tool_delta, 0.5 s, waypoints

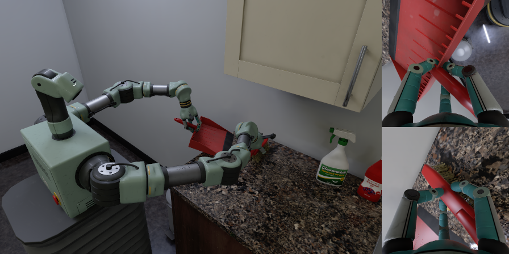R 319 750 1012, 41 73 54, -44 68 -58, 24, tips 0 -12 141, 23 7 145, -23 7 145. L -3 728 1134, 22 97 -4, -71 13 -69, 1, tips 0 3 145, 12 -8 146, -7 -4 146. Camera 810, -1 53 85, 100 2 0

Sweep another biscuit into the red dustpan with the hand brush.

R412507504499484482485t500504498i478496491m520494491 L499499500500500500540t500470476i463524461m531520472
